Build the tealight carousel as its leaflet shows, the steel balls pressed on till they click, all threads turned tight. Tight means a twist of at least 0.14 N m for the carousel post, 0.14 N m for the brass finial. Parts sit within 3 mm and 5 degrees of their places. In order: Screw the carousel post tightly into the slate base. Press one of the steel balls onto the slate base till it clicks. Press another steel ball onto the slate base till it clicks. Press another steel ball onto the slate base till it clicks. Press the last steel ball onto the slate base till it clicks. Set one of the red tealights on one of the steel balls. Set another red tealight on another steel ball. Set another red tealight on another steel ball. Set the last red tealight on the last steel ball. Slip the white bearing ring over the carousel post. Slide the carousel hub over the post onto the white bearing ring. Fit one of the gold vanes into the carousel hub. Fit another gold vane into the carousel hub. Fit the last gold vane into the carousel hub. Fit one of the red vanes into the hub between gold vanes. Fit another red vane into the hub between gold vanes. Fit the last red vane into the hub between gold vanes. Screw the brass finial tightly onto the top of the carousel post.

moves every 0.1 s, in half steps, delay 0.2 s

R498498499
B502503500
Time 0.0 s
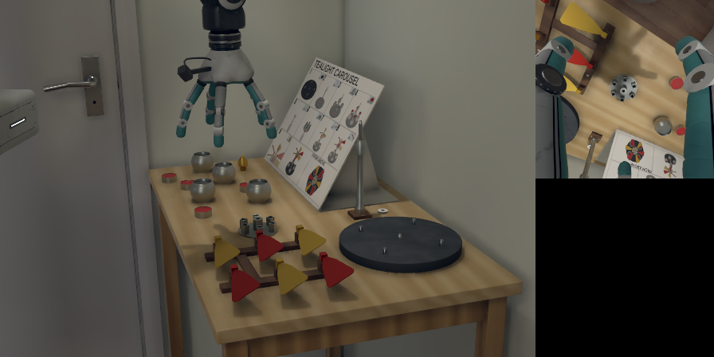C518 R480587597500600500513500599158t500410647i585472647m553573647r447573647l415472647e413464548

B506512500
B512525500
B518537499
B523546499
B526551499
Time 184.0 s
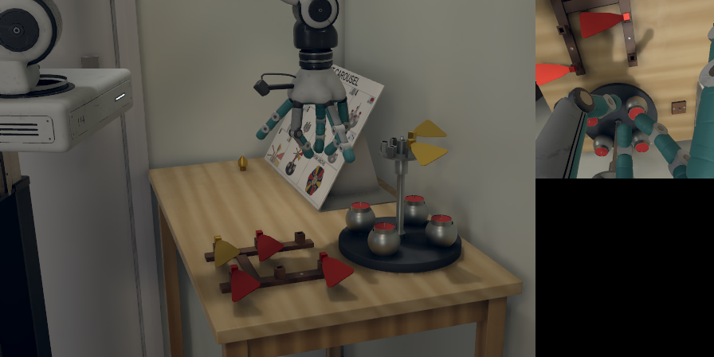C518 R519595583501600500567500574024t500480646i612463629m512516647r488516647l388464630e449460570

R427534486499406502500
R424534487500406500500
R423532486500406500500
R424530484500406500500
R425530482500406500500
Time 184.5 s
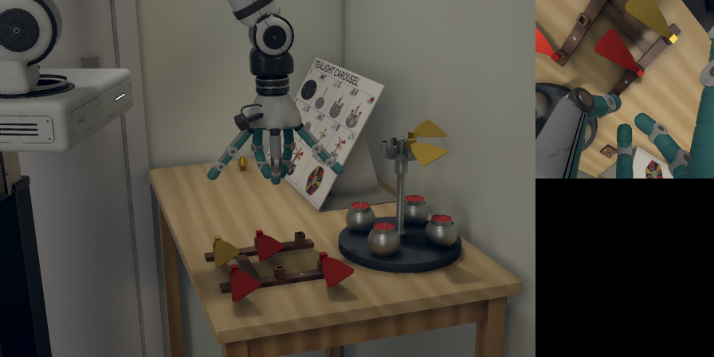C518 R497606579500600500476500597024t500480646i613463629m512516647r488516647l388464630e444457569

R425530482500406500500
R426530484500406500500
R434540484500406500500
R447552485500412500500
R468554490499442502500
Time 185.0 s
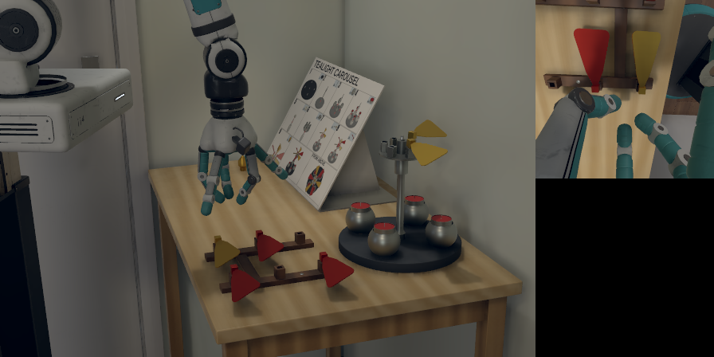C518 R478616575501600500409500542024t500480646i613463629m512516647r488516647l388464630e445457569

R486546495500474500500
R497526498
hold
R498498499500500500500
hold
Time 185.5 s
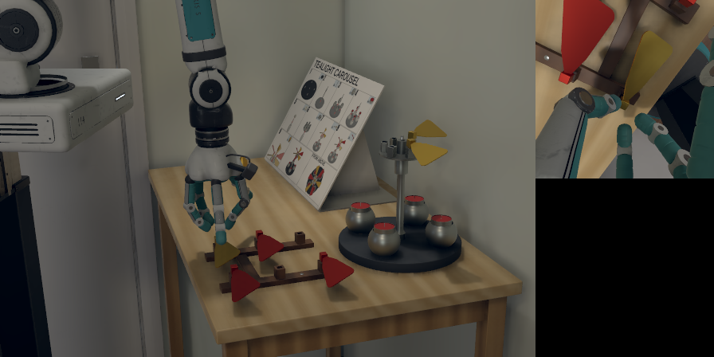C518 R474625574500600500401500516024t500480646i613463629m512516647r488516647l388464630e454463570

hold
hold
hold
R498516496
R498534496
R499536497
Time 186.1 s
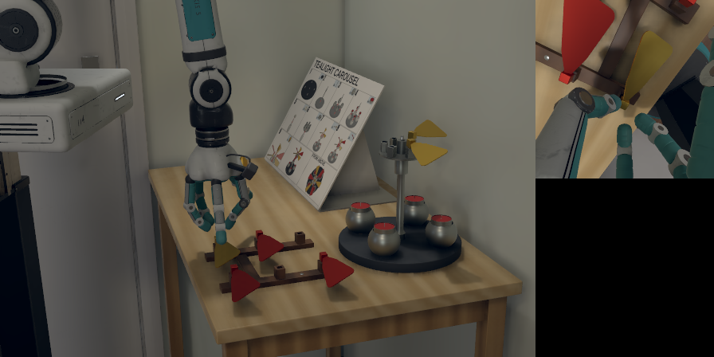C518 R474626574500600500401500516024t500480646i613463629m512516647r488516647l388464630e454463570

R498528499
R497514498
hold
R498498499
hold
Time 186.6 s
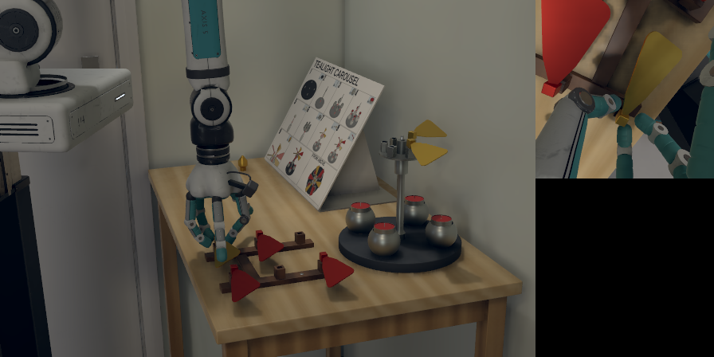C518 R474633574500600500401500516024t500480646i613463629m512516647r488516647l388464630e461469571

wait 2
Rt500503500m498497500r502497500
Rt500505500m497495500r503496500
Rm497495500r503496500
Rt500505500m496495499r502498500
Rt500505500m496495499r500500499
Rt500499500m496495500r500500499
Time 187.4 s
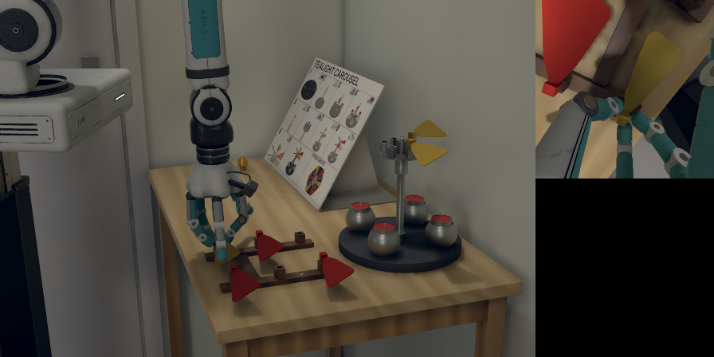C518 R474633574500600500401500516016t500484647i613463629m509511647r490514647l388464630e461469571

Rt500501499m499499500r501498499
Rt500505497i499500501m498497498r504495498
Rt500510495i495502505m497495495r506493496l504501503
Ri494502505l507502506
R498490499i494502506m496494496r505493496l508502507
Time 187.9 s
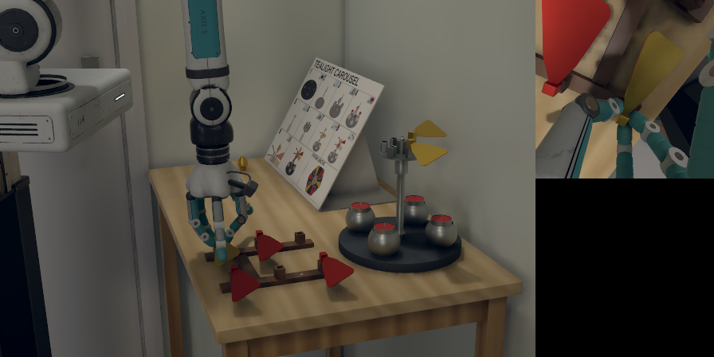C518 R474633574500600500401500516012t500486646i612464630m507509647r490514647l389464631e461469571

R499478497i494502505m496494496l506502504
R499466497i494502505l504501503
R497458498t500507497i494502505r504493497l503501502
R507448500500512500500l505502503
R527440504500534500500l503501502
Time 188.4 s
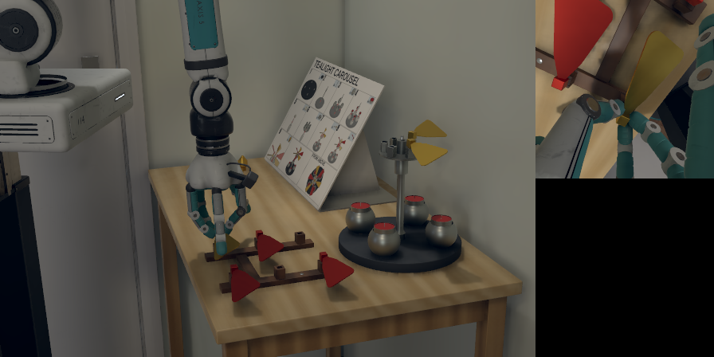C518 R474627574500600500401500516011t500487646i602467638m507509646r491513647l399467639e455464570

R548434508500554500500l503501502
R570432511500570500500t500508496r504493496l503501502
R583432513500580500500t500509495m495493495r505492495l502501501
R589436515500584500500
R592440514502582501500t500510494m494492494r506491494l501500500
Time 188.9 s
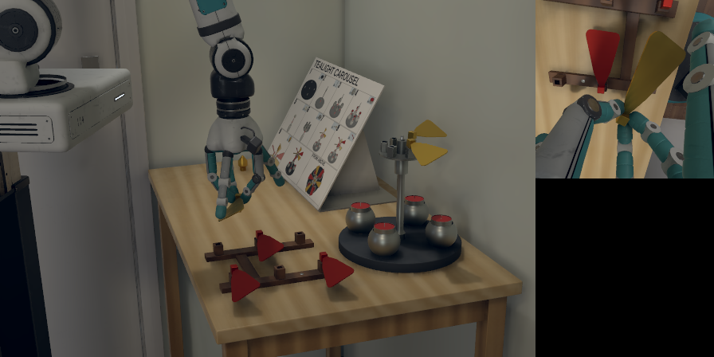C518 R489609576500600500423500564011t500487647i600468640m507509646r491513647l404469643e443456568

R593442513502582501500l502500501
R594444511500582500500l503501501
R594444511500582500500r505492495l503501501
R593446513500584500500
R596448512500584500500m495493495l503501501
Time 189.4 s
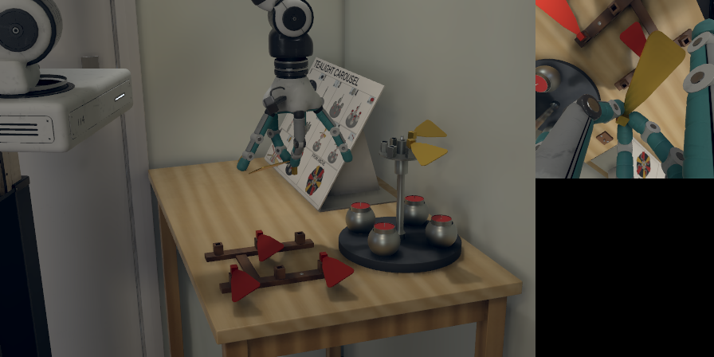C518 R515594580500600500490500599011t500487646i600468640m507509646r491513647l408470644e446457569

R597452511500582500500
R599452512499582497500
R593458510499564497500
R584466509501532498500
R563484504
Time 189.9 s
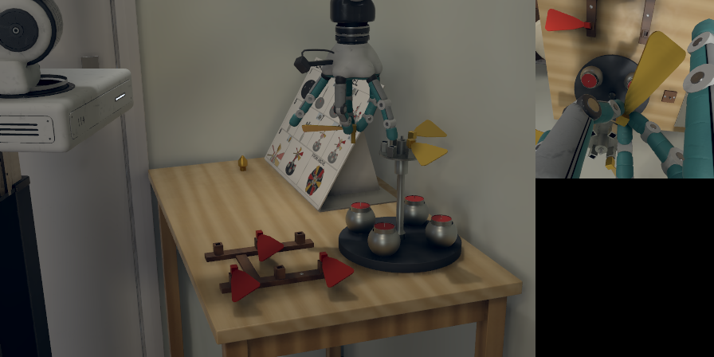C518 R542581584500600500559500581011t500487646i600468640m507509646r491513647l410471645e456465570

R535508502t500508496m495494496r505493496
R513516499t500507496m496495496r504493496
R501508498m496495497r504494497
hold
hold
